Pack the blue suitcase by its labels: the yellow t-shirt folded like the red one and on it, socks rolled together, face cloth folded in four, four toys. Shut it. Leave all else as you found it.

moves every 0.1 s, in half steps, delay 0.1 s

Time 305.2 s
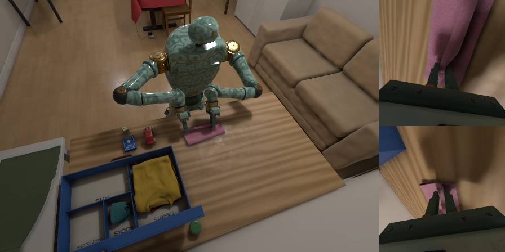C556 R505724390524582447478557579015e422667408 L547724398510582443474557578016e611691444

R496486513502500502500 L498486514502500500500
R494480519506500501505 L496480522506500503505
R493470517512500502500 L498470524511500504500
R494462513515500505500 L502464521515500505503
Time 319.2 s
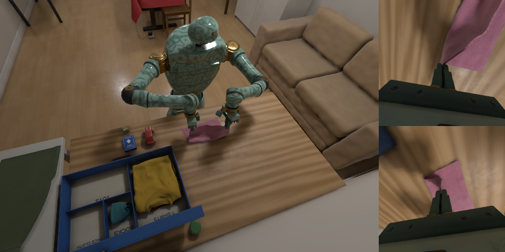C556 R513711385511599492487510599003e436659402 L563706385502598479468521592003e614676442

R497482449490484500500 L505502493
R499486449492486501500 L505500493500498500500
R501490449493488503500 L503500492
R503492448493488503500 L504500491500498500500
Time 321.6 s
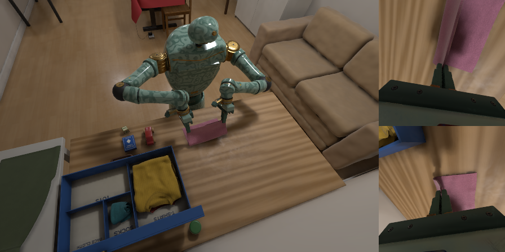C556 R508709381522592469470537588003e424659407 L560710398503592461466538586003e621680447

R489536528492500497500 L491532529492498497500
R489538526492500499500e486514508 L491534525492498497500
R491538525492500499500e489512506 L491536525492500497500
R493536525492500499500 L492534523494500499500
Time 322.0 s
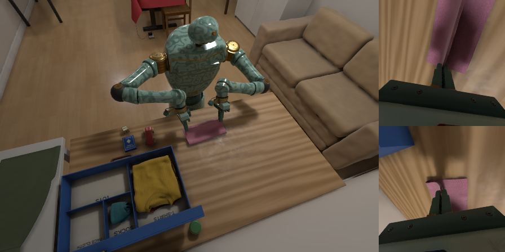C556 R505716387524590463471543585003e420663409 L558717404506590456467543584003e621685449

R494532519 L493526517496500499500
R496522513 L496518511
L499510508498500500500
R500502502498500498500
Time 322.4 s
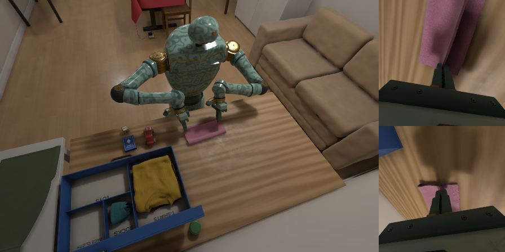C556 R504723391525588460471546584003e419666410 L556723407507588453467546582003e621690450

hold
hold
R497502508498502502500 L497502506500500498500
R494504513 L494504511
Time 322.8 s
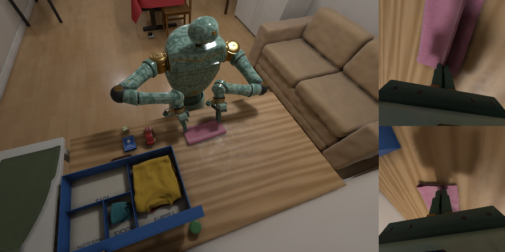C556 R504724391525588460471546584003e418667410 L556724408507588453467547582003e621690450

R494502511
hold
hold
hold
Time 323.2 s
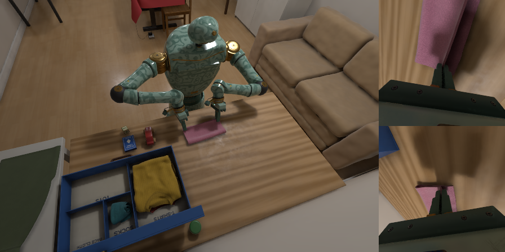C556 R503724393524588459472547584003e418667410 L555724409508588453467547582003e621690450

R502498502500500500510 L500498502498500500510
R502498502500500500513 L500498502498500500512
R500496502 L499496504
R499494504500500500509 L499492506500500500510
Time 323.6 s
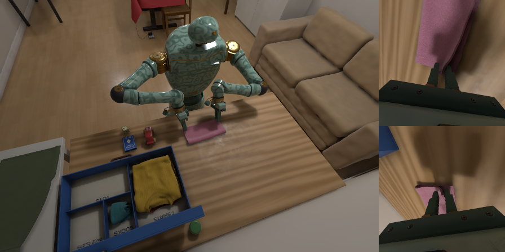C556 R503724393524588459472547584016e418667410 L555724409508588453467547582015e621690450

R498486512502498500500 L498484512502500500500
R495476515506498501506 L499476518504498501504
R496466511509494506500 L501466518508496503500
R499462506510490510500 L506462513511494506500
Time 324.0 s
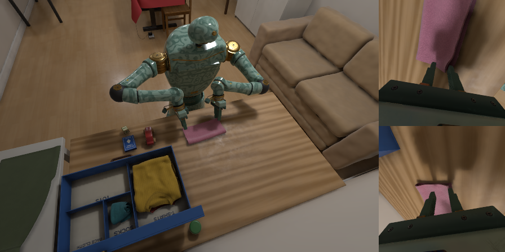C556 R503721395524589462470544585031e418666411 L555720412507589454467545583029e621686448

R506460503512484512500 L515460509513490508500
R510460502514482513505 L521460506514488511503
R514458501514480515500 L526458505514488511500e524470513
R516458499514482515503 L531460506517486509500e526472515
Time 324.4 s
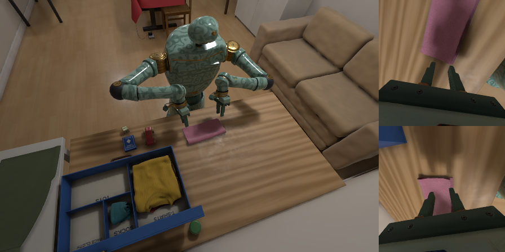C556 R503713396520594471459535584036e420660409 L558713414505592462459537584032e624678449

R521460496514482515500 L537460507517486509500
R521462494512482512500e543464485 L537462507515488509503
R519470493510486510500e532468490 L531470506511492508500
R513480496507492507500 L522480504507494505500
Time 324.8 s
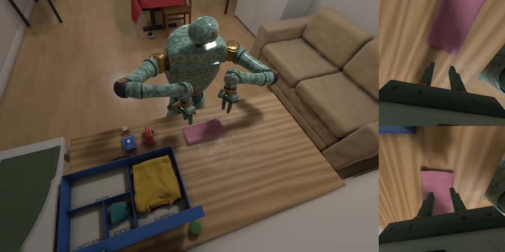C556 R508704395512598484443520580039e428653406 L566704415500596474448523583035e630671453

R506490499 L512490502
R500496500500498500500
R500498502
hold
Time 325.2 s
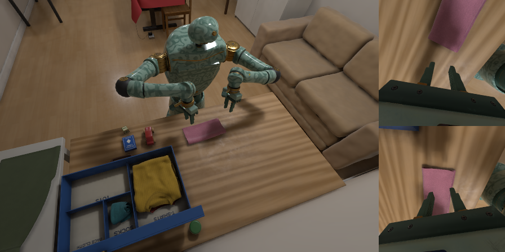C556 R509702394511598486440517578039e431650405 L568702415499597476446520582035e633670455

R502500500500500500503 L502498502
R508500501500494502500 L515494505502496502500
R518500501501484506500 L531488510501490504500
R530498503501476508500 L550480515503482507500
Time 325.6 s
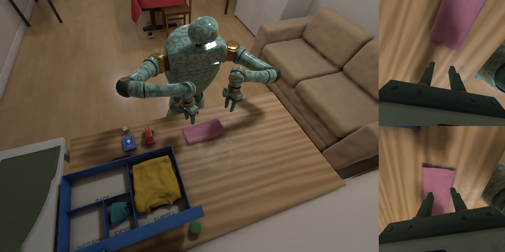C556 R510703394510599487437517576042e432650405 L570702416499597476445519581035e634669456

R538500505501470508504 L560476519504478509503
R542500506503468509500 L564474520506478511500
R542500506503466509500 L562474519506478511500
R544500506501466508500 L560476519506476511500
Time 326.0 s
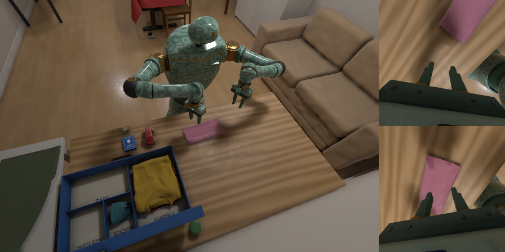C556 R518703395506599490421511561046e441647402 L582697420495598479432512572038e642667466

R544502506501466508504 L558476519506476509500e531496552
R545502508502468511500 L558476517506476509500
R547502509502468511500 L554476516506478509500
R549504509501466508500 L552476517505478507500
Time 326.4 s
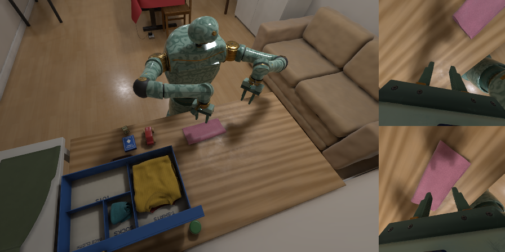C556 R528703397501600493408504540050e453645400 L595692423491598482420504559038e648665478

R551506511503466507500 L550478517503476505500
R555508512503468507500 L549478519504476503500
R559510511503468507504 L547478523504476503500
R563514513503466507500 L546478525504474501500
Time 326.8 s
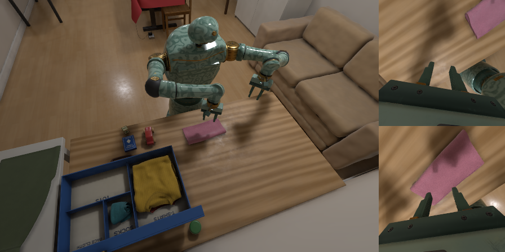C556 R539705399496600494401497516050e467644401 L605687427490598483411499545038e652662488

R562518515503466507500 L544480524504474501500
R559524513503466507500 L540480524502476500500
R555528512503468507500 L537480523502476500500
R548530513503468507500 L533480518504476501500
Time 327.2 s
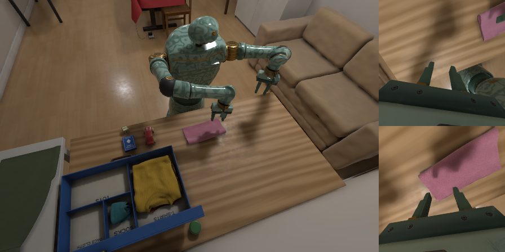C556 R552710401492600496401491491054e483645403 L614683432492598483404497528038e654660496

R541534511503468507503 L530480516504476501500
R529550509501474506500 L525480511502478500500
R521560506499482504500 L519480508500480498500
R511556504500490502500 L513486504500486498500
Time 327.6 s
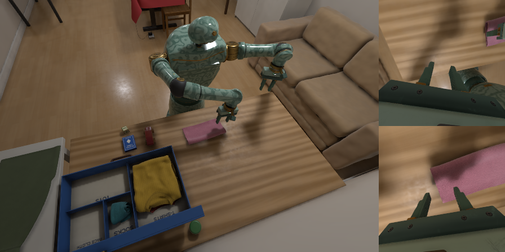C556 R559717403488599496405487472057e495650406 L620679435494598483401496513038e654658501

R508540503500494500500 L506490503498492498500
R502520502 L502494502498496498500
R500506502
hold
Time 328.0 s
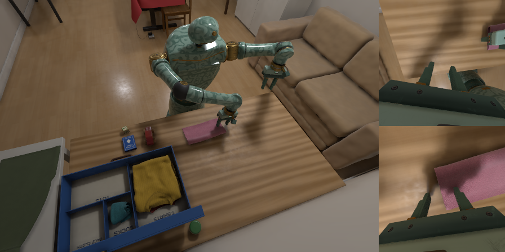C556 R561726404487599496407486467057e498655407 L622677436497598482400497505038e654656502

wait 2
R500500500
R500502500
R498504502
R498506502
